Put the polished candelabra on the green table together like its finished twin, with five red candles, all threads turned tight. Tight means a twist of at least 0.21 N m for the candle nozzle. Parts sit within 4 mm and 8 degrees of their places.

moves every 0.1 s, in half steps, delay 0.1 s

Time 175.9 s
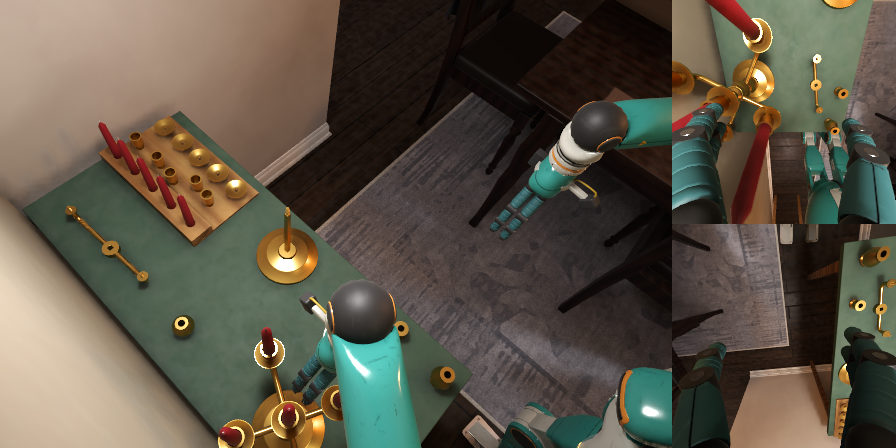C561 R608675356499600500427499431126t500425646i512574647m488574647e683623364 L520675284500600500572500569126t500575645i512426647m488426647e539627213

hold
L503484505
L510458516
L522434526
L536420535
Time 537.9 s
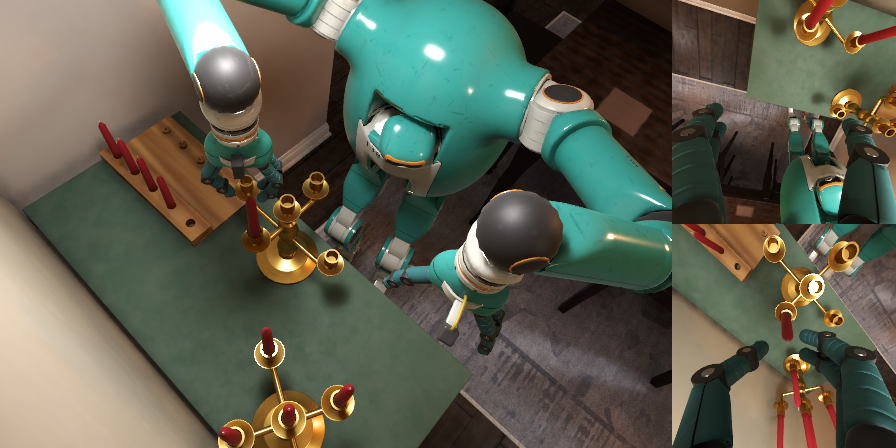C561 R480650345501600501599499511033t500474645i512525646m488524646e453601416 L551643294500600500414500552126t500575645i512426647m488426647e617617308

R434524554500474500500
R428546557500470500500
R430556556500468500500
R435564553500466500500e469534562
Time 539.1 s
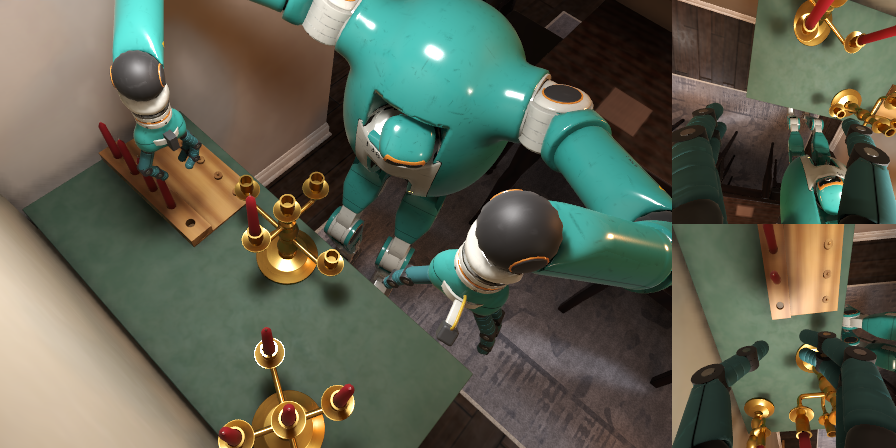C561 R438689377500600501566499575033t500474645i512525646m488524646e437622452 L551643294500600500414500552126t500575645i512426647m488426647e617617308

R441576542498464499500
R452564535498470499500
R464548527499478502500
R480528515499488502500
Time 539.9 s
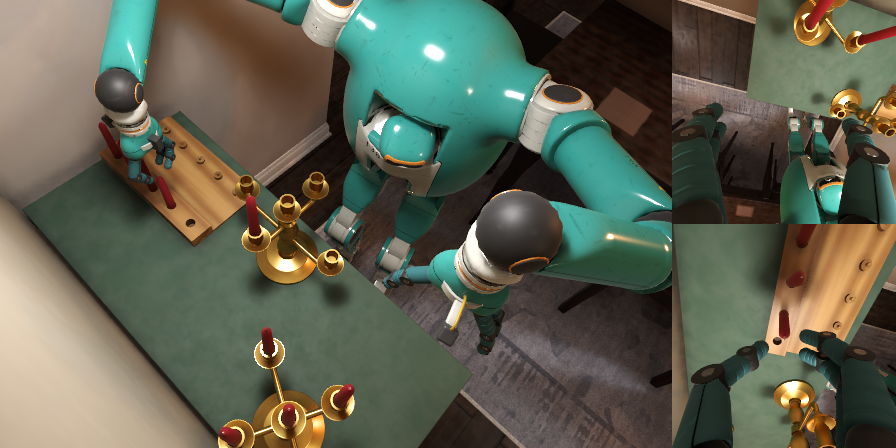C561 R425706386500600500542500591033t500474645i512525646m488524646e436627457 L551643294500600500414500552126t500575645i512426647m488426647e617617308

R497544497
R500548500502500501500
R500544500
R500538500
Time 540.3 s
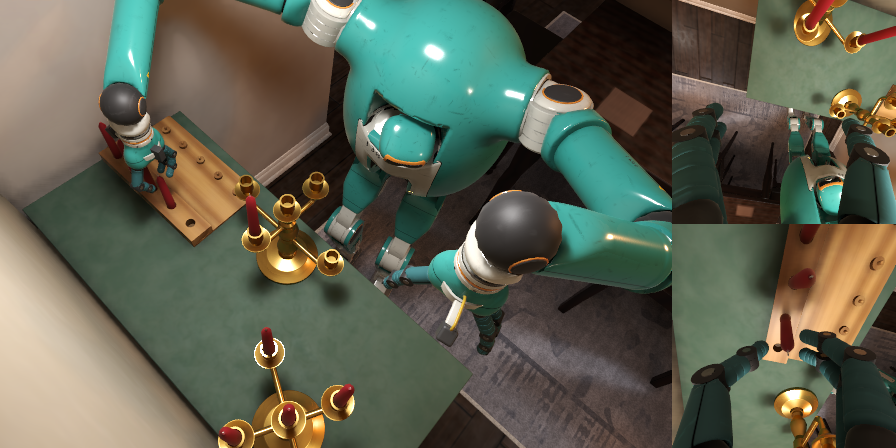C561 R424716386500600501542499591033t500474645i512525646m488524646e435630454 L551643294500600500414500552126t500575645i512426647m488426647e617617308

R499522502
hold
hold
Rt500503500i500497500m500497500
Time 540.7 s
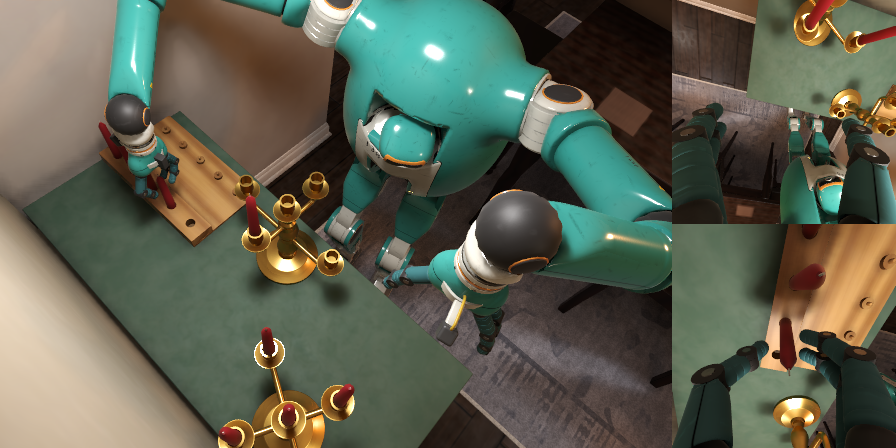C561 R424720386500600501542500591033t500474645i512525646m488524646e435631453 L551643294500600500414500552126t500575645i512426647m488426647e617617308

Rt500504500i500496500m500496500
Rt500504500i500496500
Rt500504500i500496500m500496500
Rt500504500i500496500m500496500
Rt500504500i500496500m500496500
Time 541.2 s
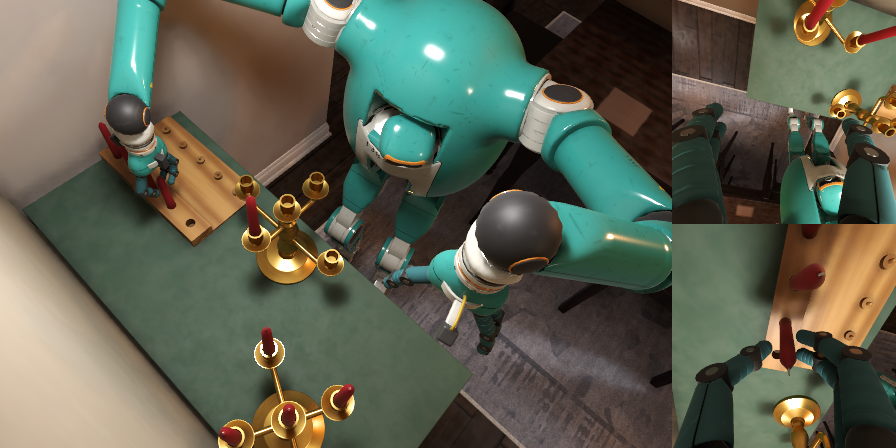C561 R424720386500600501542500591023t500479645i512520646m488520646e435630453 L551643294500600500414500552126t500575645i512426647m488426647e617617308

Rt500504500i500496500m500496500
Rt500504500i500496500m500496500
Rt500504500i500496500m500496500
Rt500504500i500496500m500496500
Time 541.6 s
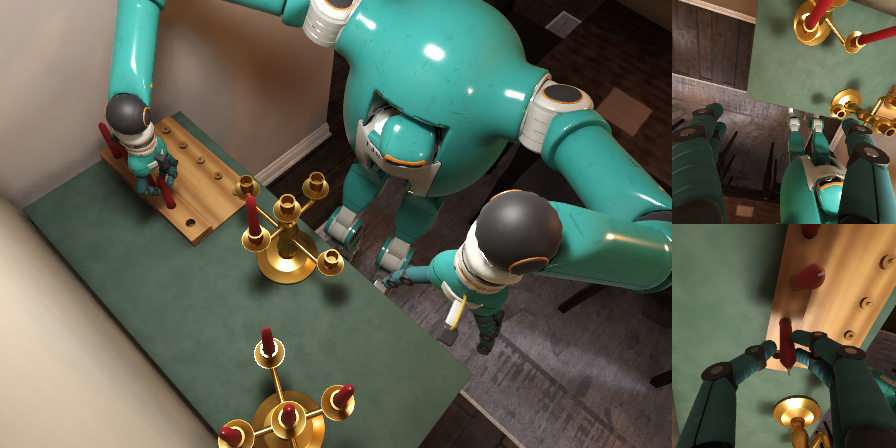C561 R424720386500600501542500591014t500484645i512515646m488515646e435630453 L551643294500600500414500552126t500575645i512426647m488426647e617617308

Rt500504500i500496500m500496500
Rt500499500i500496500m500499500
Rt500501500i500499500
Rt500505498i500498499m500497499
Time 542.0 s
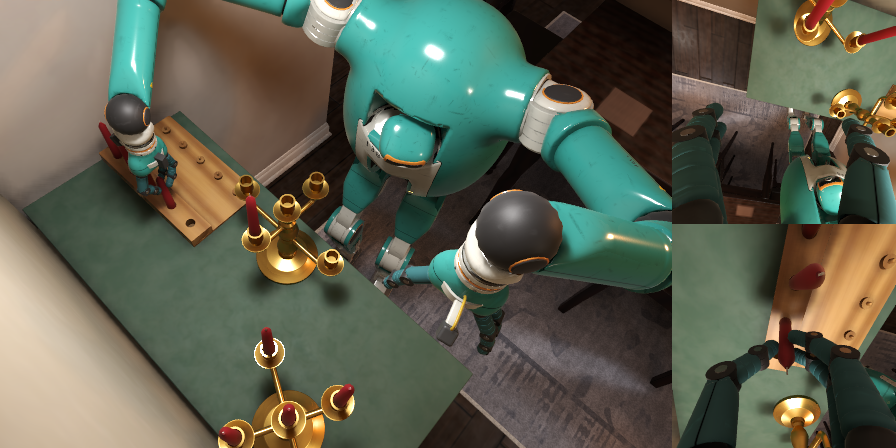C561 R424720386500600501542500591010t500486646i512512647m488513647e435630453 L551643294500600500414500552126t500575645i512426647m488426647e617617308

Rt500510496i500496498m500494498
Ri500494497m500493497
R500498500i500493497m500493497
R501480498t500508497
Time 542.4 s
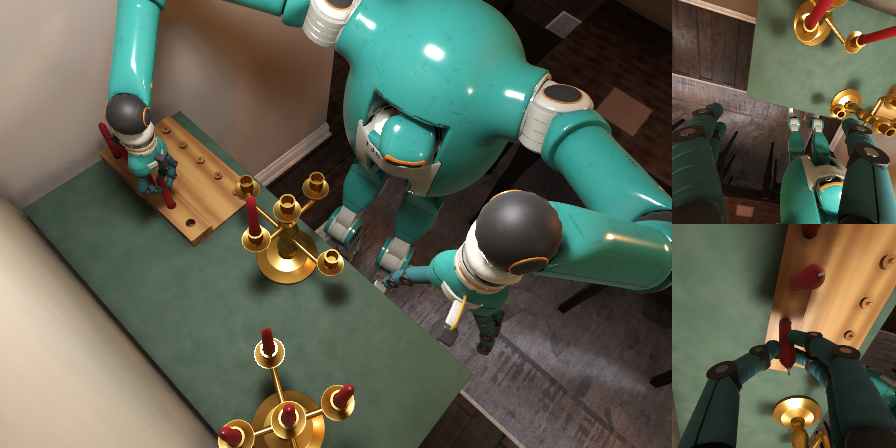C561 R424720386500600501543500591007t500488645i512512646m488512646e435630453 L551643294500600500414500552126t500575645i512426647m488426647e617617308

R501460498497500500500m500493498
R502454501t500509497
R502458501
R500474500t500509496m500492497
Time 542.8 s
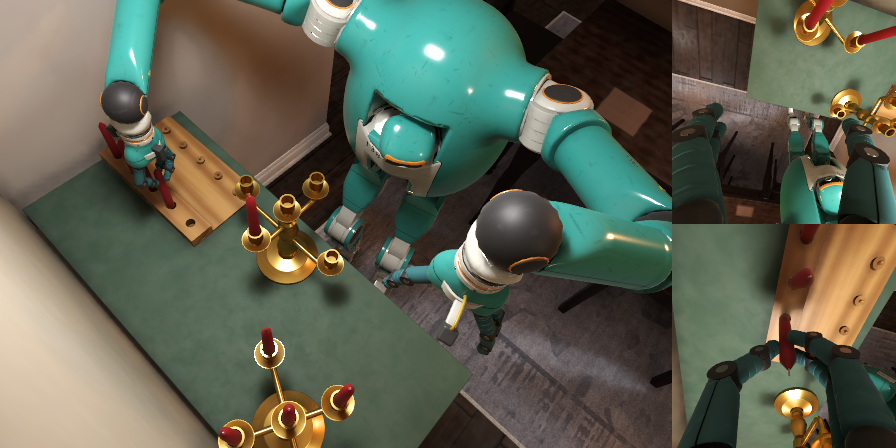C561 R424711386499600499543501591007t500488645i512512646m488512647e436628456 L551643294500600500414500552126t500575645i512426647m488426647e617617308

hold
hold
hold
R509478495500496500500
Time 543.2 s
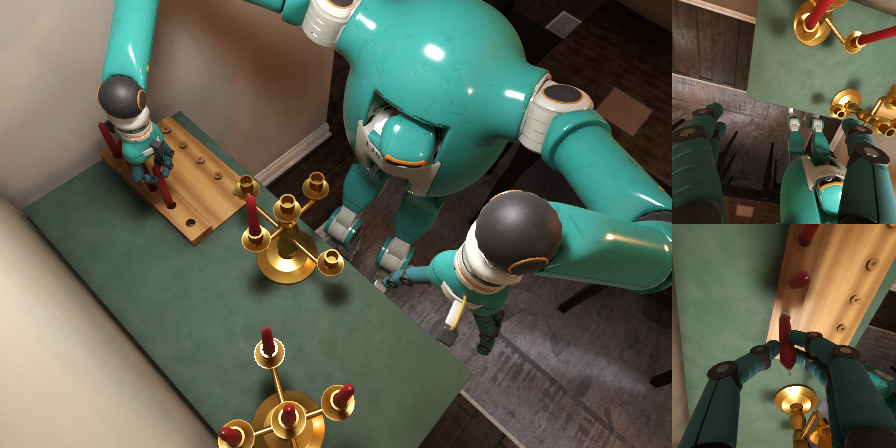C561 R424710386500600499542501591007t500488645i512512646m488512646e436628457 L551643294500600500414500552126t500575645i512426647m488426647e617617308

R520454488501492498500
R538438480501490498500
R554432472500488500500e503476487
R564430467500488500500e502472478
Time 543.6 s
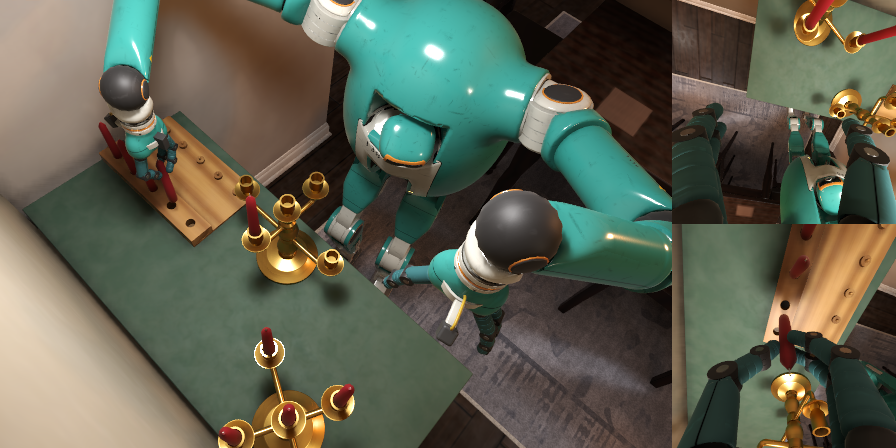C561 R432698382500600500536500593007t500488645i512512646m488512646e437624456 L551643294500600500414500552126t500575645i512426647m488426647e617617308

R568432466501490498500
R571438465501488498500
R571434463500488500500
R571436463500488500500
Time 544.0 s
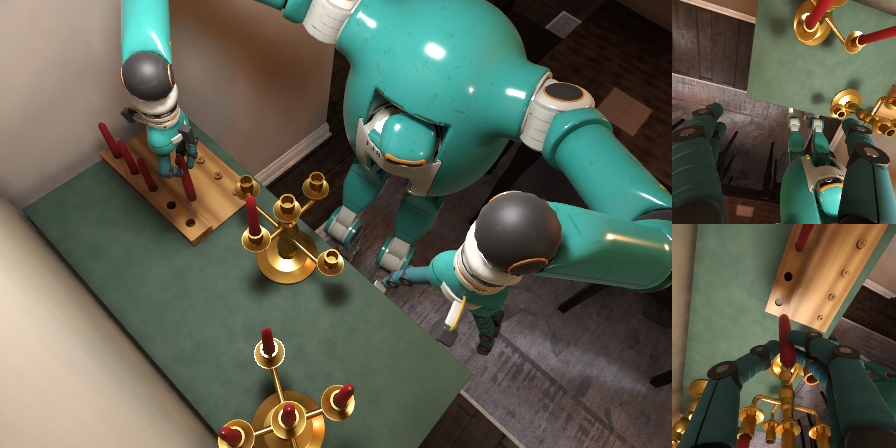C561 R448683374500600500527500596006t500488645i512512646m488512646e438619449 L551643294500600500414500552126t500575645i512426647m488426647e617617308

R572438461501488498500
R572440461501488498500e514468446
R573440459500486500500
R575442461500484500500
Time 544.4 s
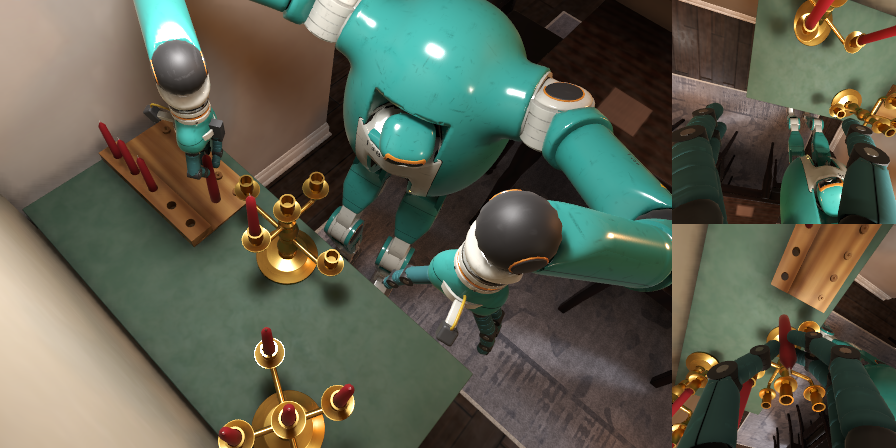C561 R464669366500600500518500598006t500488645i512512646m488512646e441613437 L551643294500600500414500552126t500575645i512426647m488426647e617616308

R575446461501484498500
R576446459500484500500
R578450456500482500500e533466436
R581456456500478500500e540468434
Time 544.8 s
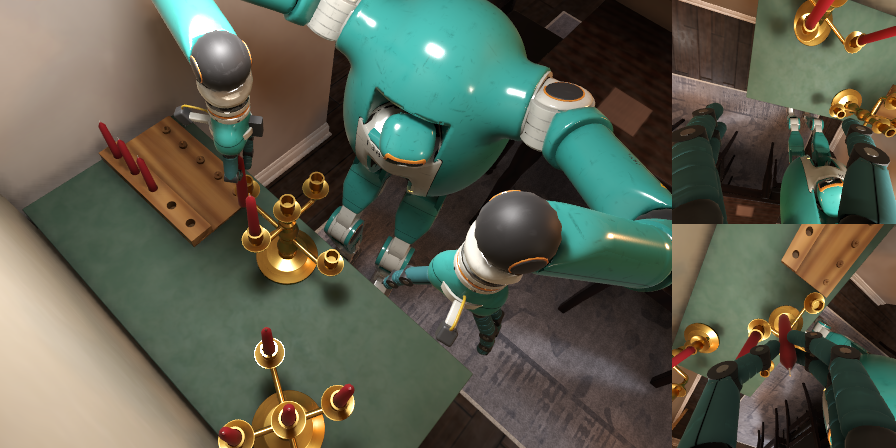C561 R481658357500600501505499600006t500488645i512512646m488512646e447606423 L551643294500600500414500552126t500575645i512426647m488426647e617617308

R584464456500476500500e542476431
R587474455498474499500e545482431
R588494454501472498500e549492426
R587516455501470498500e548498430
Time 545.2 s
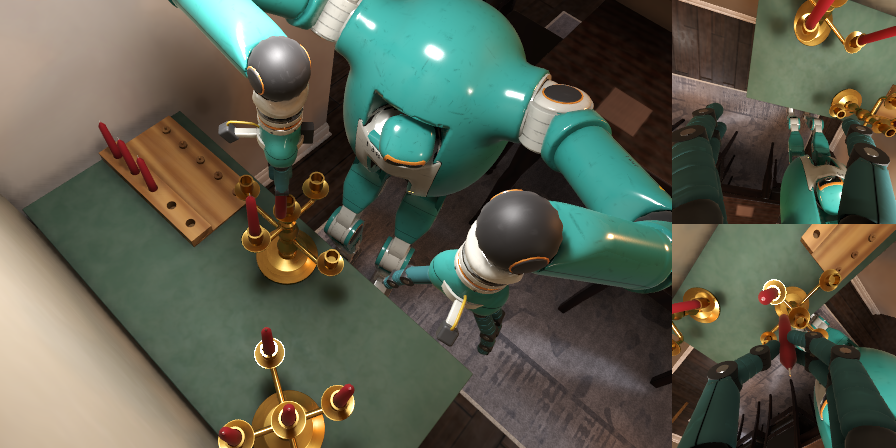C561 R500653347500600501485499599006t500488645i512512646m488512646e457603407 L551643294500600500414500552126t500575645i512426647m488426647e617617308

R583534460500470500500e547508432
R575554466500474500500e539520438
R566562471501476498500
R547554482500480500500
